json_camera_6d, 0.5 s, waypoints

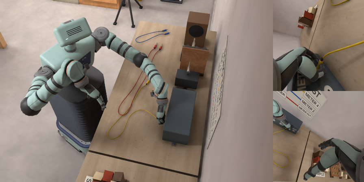R -188 50 1287, 3 61 79, 78 48 -40, 81, tips 13 -10 103, 18 89 104, 3 90 105. L 156 173 1568, 37 67 64, 36 -74 56, 0, tips 20 -29 90, 16 -47 92, 6 -37 53. Base. Camera 1387, -3 -61 -79
{"right": {"position": [-0.188, 0.050, 1.287], "rotation": [0.628, -0.625, 0.463, 0.778, 0.484, -0.401], "gripper": 0.081, "thumb": [0.013, -0.010, 0.103], "index": [0.018, 0.089, 0.104], "middle": [0.003, 0.090, 0.105]}, "left": {"position": [0.156, 0.173, 1.568], "rotation": [-0.855, -0.022, 0.518, 0.361, -0.743, 0.563], "gripper": 0.000, "thumb": [0.020, -0.029, 0.090], "index": [0.016, -0.047, 0.092], "middle": [0.006, -0.037, 0.053]}, "base": [0.000, 0.000, 0.000]}

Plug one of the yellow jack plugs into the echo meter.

{"right": {"position": [-0.187, 0.051, 1.287], "rotation": [0.628, -0.624, 0.464, 0.778, 0.484, -0.401], "gripper": 0.081, "thumb": [0.013, -0.010, 0.103], "index": [0.018, 0.089, 0.104], "middle": [0.003, 0.090, 0.105]}, "left": {"position": [0.164, 0.173, 1.570], "rotation": [-0.857, -0.021, 0.515, 0.357, -0.745, 0.563], "gripper": 0.000, "thumb": [0.017, -0.047, 0.079], "index": [0.020, -0.028, 0.079], "middle": [0.006, -0.037, 0.053]}, "base": [0.000, 0.000, -0.001]}
